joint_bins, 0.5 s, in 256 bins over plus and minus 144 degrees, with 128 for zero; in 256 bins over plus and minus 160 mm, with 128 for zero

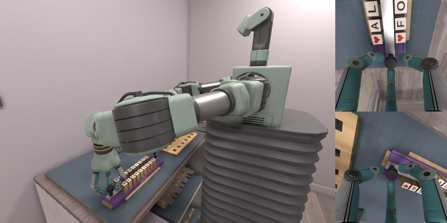R joints 81 -14 -95 74 -130 102 155, 427 178 81, 0 0 -100, 15 99 0, 33, tips 0 -24 146, 22 13 147, -21 12 146. L joints 91 70 -108 98 -117 87 -155, 445 455 81, 0 0 -100, -92 -38 0, 33, tips 0 24 147, 21 -12 147, -21 -12 147. Torso joints 382. Base. Camera 42 754 492, 46 -84 -28, -88 -47 -2

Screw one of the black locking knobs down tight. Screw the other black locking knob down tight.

132 127 123 128 136 122 82 59 128 128 128 128 128 128 128 128 128 124 128 134 128 125 131 176 59 128 128 128 128 128 128 128 128 128 128 128 128 128
